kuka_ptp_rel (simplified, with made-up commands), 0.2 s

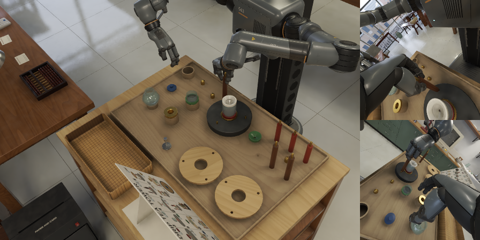R joints 87 71 -62 107 127 -70 -35, 521 -83 229, 0 -1 -100, -1 100 -1, 71, tips 16 3 123, 28 90 125, 6 90 124, -13 40 67. L joints 88 94 -68 131 142 -67 -53, 395 136 188, 0 -1 -100, 26 97 -1, 11, tips 17 -31 123, 25 -59 125, 6 -58 124, -14 -43 56. Torso joints 543. Base. Camera 1092 943 1173, -33 -57 -75, -81 58 -9

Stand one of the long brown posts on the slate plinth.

R: GRIP(70.6)
L: PTP_REL {A1 -0.12, A2 0.20, A3 -0.03, A4 0.28, A5 -0.03, A6 0.16, A7 -0.07}
L: GRIP(0.0)
